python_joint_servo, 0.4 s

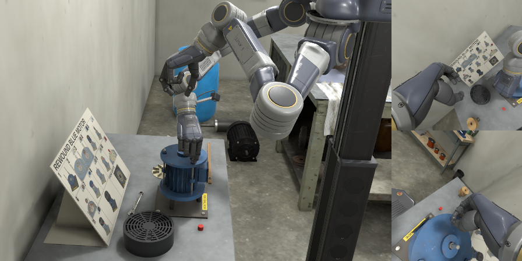R joints 21 59 -100 76 93 -50 -59, 396 52 208, 0 0 -100, -26 97 0, 0, tips 14 37 125, 18 56 125, 6 44 74, -10 41 66, -22 40 59. L joints 54 74 -70 123 55 -92 48, 443 165 472, 2 1 -100, -98 17 -2, 26, tips 15 -27 124, 24 -67 125, 7 -67 125, -10 -40 66, -21 -39 59. Torso joints 819. Base. Camera 406 1308 898, -1 -90 -43, -100 -2 5
right.servo_j([0.363, 1.025, -1.743, 1.323, 1.628, -0.878, -1.024])
right.gripper.move(0.000)
right.move_thumb(0.014, 0.037, 0.125)
right.move_index(0.018, 0.056, 0.125)
right.move_middle(0.006, 0.044, 0.074)
right.move_ring(-0.010, 0.041, 0.066)
right.move_little(-0.022, 0.040, 0.059)
left.servo_j([0.942, 1.285, -1.225, 2.154, 0.964, -1.598, 0.840])
left.gripper.move(0.026)
left.move_thumb(0.015, -0.027, 0.124)
left.move_index(0.024, -0.067, 0.125)
left.move_middle(0.007, -0.067, 0.125)
left.move_ring(-0.010, -0.040, 0.066)
left.move_little(-0.021, -0.039, 0.059)
torso.move(0.819)
base.move(0.000, 0.000, 0.000)

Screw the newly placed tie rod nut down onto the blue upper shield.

right.gripper.move(0.005)
right.move_thumb(0.018, 0.032, 0.124)
right.move_index(0.015, 0.062, 0.125)
right.move_middle(0.006, 0.044, 0.073)
